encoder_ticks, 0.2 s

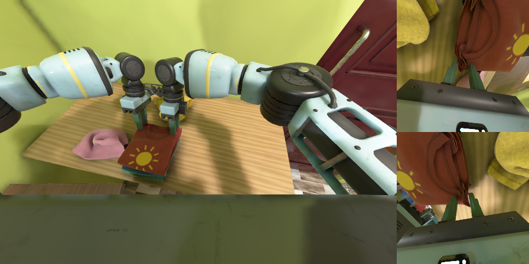R joints 113 -7 -99 58 111 -87 -15, 478 91 66, -32 6 -95, 93 -20 -32, 28. L joints 115 35 -99 84 102 -96 -53, 503 224 67, -32 7 -94, -92 19 33, 28. Torso joints 419. Base. Head 0 56. Camera 178 0 485, 56 0 -83, 0 -100 0
3338,1970,924,2707,3311,1059,1875,28,3354,2448,917,3008,3210,959,1448,28,419,0,0,2048,2048,2684

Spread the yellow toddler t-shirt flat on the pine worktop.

3355,1977,909,2732,3266,1089,1892,28,3356,2457,925,3026,3166,1005,1456,28,419,0,0,2048,2048,2684
